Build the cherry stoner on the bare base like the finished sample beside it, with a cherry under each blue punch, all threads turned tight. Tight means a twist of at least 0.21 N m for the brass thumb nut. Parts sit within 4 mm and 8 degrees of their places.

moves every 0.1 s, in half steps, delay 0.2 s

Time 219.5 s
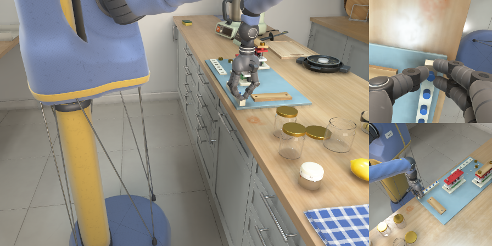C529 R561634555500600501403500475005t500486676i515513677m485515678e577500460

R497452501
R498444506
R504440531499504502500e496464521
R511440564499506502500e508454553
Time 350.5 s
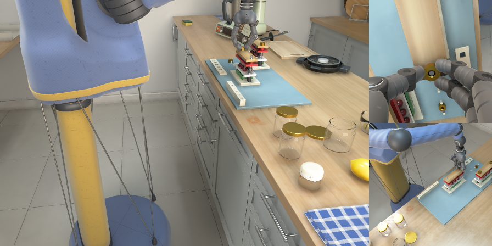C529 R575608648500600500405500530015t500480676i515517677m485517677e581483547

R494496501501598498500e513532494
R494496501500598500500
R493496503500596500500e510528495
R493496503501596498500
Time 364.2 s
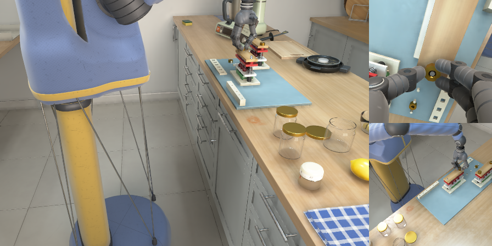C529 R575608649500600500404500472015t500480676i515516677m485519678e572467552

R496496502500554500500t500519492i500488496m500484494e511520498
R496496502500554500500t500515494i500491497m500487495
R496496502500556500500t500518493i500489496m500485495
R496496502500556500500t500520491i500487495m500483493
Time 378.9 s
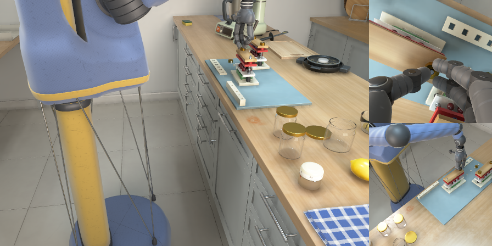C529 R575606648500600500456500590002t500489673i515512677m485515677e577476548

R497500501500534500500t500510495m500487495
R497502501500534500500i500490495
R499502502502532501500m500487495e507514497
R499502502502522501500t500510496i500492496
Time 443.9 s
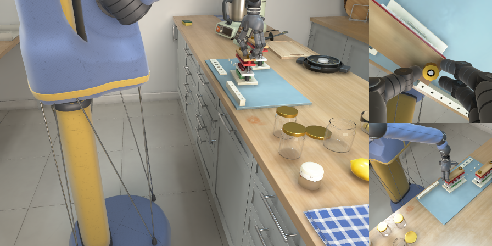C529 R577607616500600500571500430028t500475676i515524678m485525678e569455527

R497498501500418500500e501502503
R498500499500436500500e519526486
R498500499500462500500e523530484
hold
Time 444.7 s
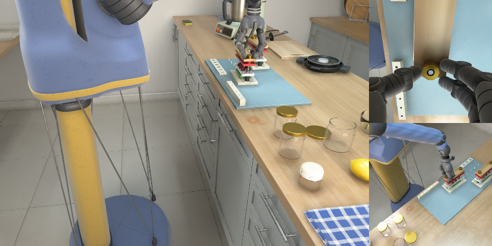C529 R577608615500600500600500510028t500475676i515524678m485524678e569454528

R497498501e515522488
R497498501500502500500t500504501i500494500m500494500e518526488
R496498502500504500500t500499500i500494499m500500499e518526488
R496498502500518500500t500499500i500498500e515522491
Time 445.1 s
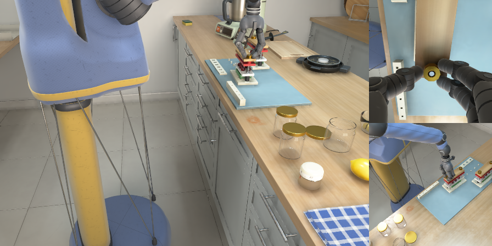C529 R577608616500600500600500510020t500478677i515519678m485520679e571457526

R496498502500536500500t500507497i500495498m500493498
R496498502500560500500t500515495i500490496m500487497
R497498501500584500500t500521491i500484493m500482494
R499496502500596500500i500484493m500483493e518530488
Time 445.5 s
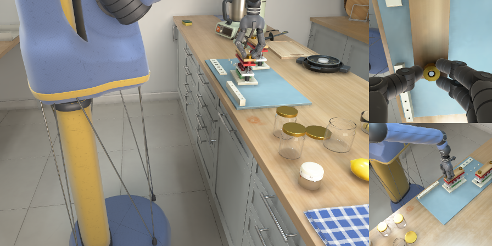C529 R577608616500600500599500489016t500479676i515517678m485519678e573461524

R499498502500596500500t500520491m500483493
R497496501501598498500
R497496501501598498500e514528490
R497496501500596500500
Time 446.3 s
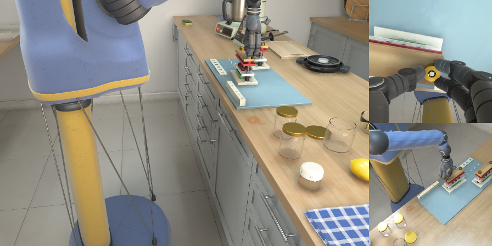C529 R577608616500600500510500400014t500481676i515516677m485517678e579470520

R498496499501594498500
R497496501500582500500e510522492
R497496501500566500500
R497496501500558500500
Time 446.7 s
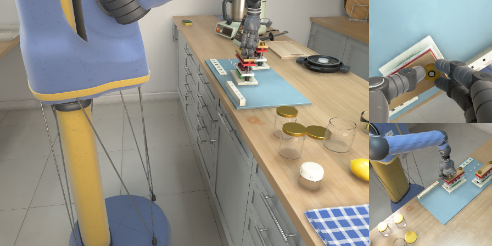C529 R578608616500600500434500425014t500480676i515515677m485517678e582477517

R497496501500554500500
R497496501500554500500t500517493i500488495m500486494e505512496
R497496501500554500500
R496496502500554500500e504506498
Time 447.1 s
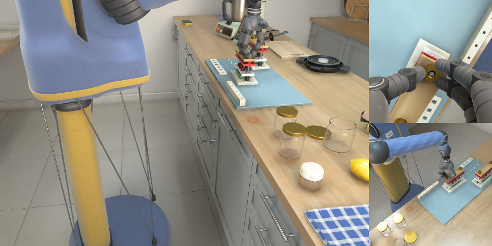C529 R578608616500600500408500460014t500481676i515516677m485517678e583480516

R496496502500554500500t500513495i500490497m500488496e499496502
R496496502501554498500t500514494i500489496m500487495
R496496502501556498500t500517493i500487495m500485494
R497496501500554500500t500519492i500486494m500484493e505514496
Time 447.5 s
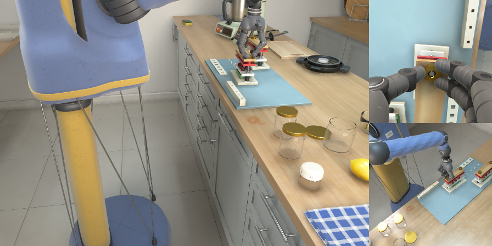C529 R578608616500600500400500501014t500480676i515516678m485517678e583480515

R496496502500554500500t500520492i500485494m500483493
R496496502500556500500
R496496502500556500500
R496496502500554500500e505512496
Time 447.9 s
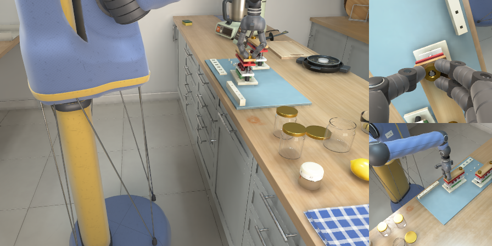C529 R578608615500600500409500541014t500481676i515515678m485517678e584483515

R496496502500554500500
R496496502500544500500
R496496502501528498500
R497498501500498500500
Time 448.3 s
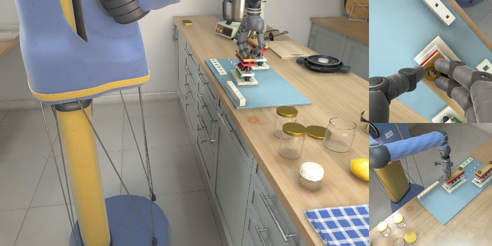C529 R578608615500600500432500574013t500480676i515515678m485517678e585485514

hold
hold
hold
hold
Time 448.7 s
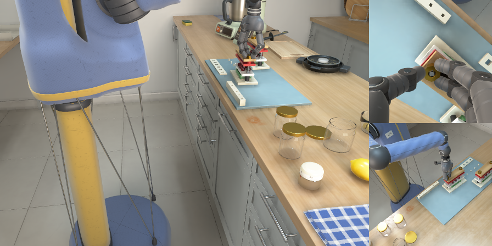C529 R578608615500600500434500575013t500480676i515515678m485517678e585486514

R497498501500516500500
R497498501501528498500t500525488i500482492m500479491
R497496501501520498500t500526487i500481492m500477490
R497496501500508500500t500527487
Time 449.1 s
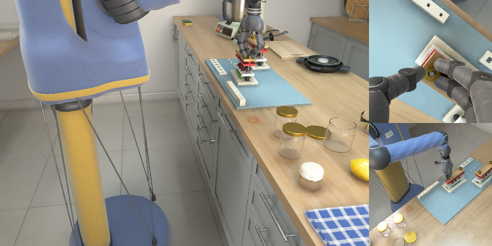C529 R578608615500600500442500581013t500481676i515515677m485517678e586486514

hold
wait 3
R496496502
hold
hold
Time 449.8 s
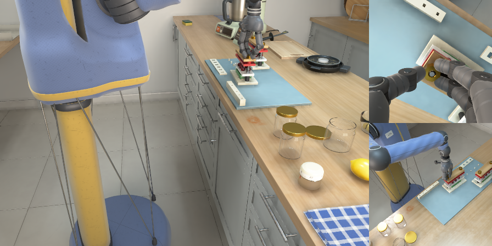C529 R577608615500600500444500583015t500480676i515515678m485518678e586487513

Rt500514494i500490496m500488495
Rt500499500i500499500m500499500
Rt500499500i500501500m500501500
Rt500498500i500503500m500502500
R497496501t500497500i500504500m500504500
Rt500494500i500509500m500506500
Rt500494500i500510500m500506500
Rt500497500i500507500m500504500
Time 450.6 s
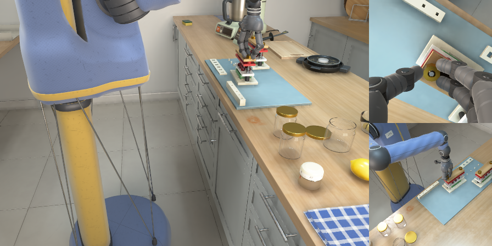C529 R577608615500600500445500583023t500475676i515520678m485522678e586487513

Ri500503500
Rt500501500
Ri500499500
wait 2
R496470502t500491500i500509500m500509500e493482496
R498444503500496500500t500485500i500515500m500515500e478444500
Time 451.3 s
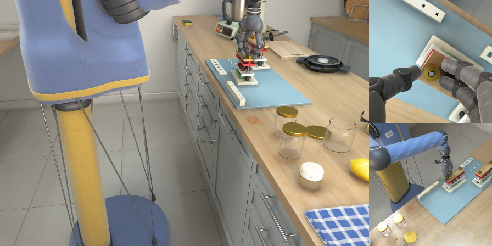C529 R577608615500600500445500583031t500473676i515526678m485526678e586487513

R503436509500476500500e470426506
R511446517498454499500e475442512
R517464521498444499500e486468517
R521478523500440500500e491480518
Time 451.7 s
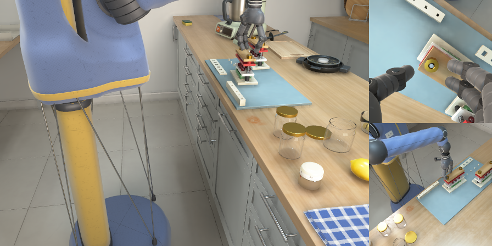C529 R578597616500600500435500576058t500459677i515539678m485539678e580473515

R519484522500438500500
R517484521498438499500
R516484520498438499500e500498519
R516482523500438500500
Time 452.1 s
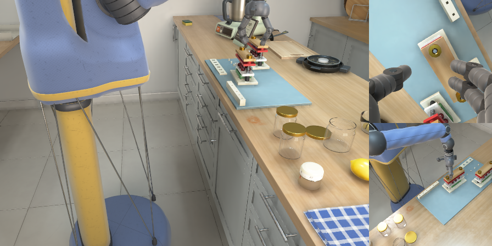C529 R583593621500600500408500538061t500458676i515541678m485541678e578468519

R516484523500438500500
R516484523501440498500
R517484521501440498500
R517482521498438499500e487480527
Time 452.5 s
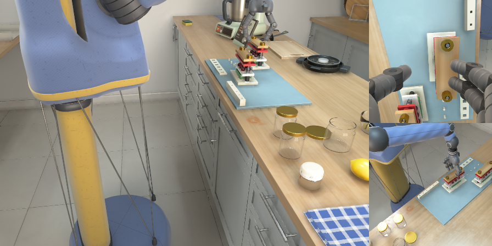C529 R587590626500600500400500492061t500458676i515541678m485541678e577466523

R517482521498438499500e485476531
R516484523500438500500e485480526
R517484521500438500500
R516484520501442498500
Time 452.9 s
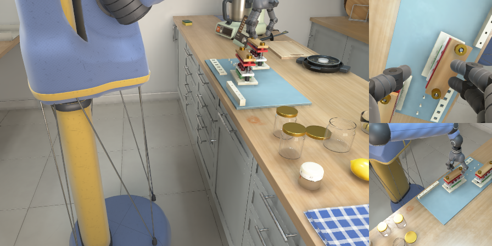C529 R592587630500600500415500448061t500458676i515541678m485541678e573461529

R514486519501452498500
R508488513498464499500
R503492507498480499500
hold
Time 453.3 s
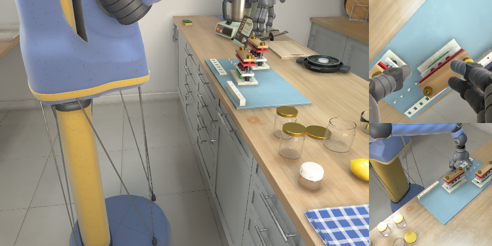C529 R596584634500600500443500418061t500458676i515541678m485541678e570458534

hold
R497498501
hold
hold
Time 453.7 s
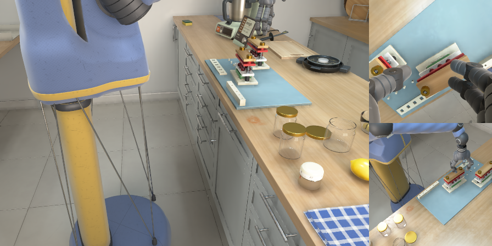C529 R597584634500600500447500415061t500458676i515541678m485541678e570457534

R496500502
hold
R496498502
hold
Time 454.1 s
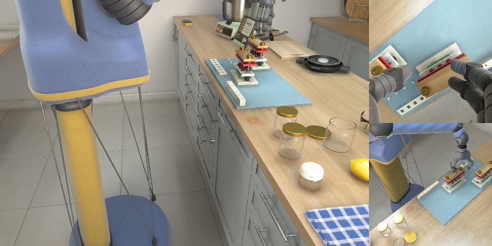C529 R597584635500600500447500415061t500458676i515541678m485541678e570458534

hold
hold
hold
hold
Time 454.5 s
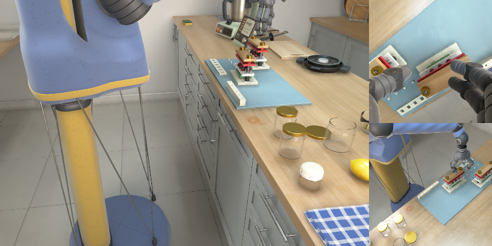C529 R597584635500600500447500415061t500458676i515541678m485541678e570458534

hold
hold
hold
hold
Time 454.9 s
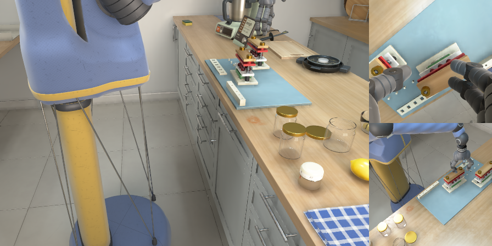C529 R597584635500600500447500415061t500458676i515541678m485541678e570458534

done
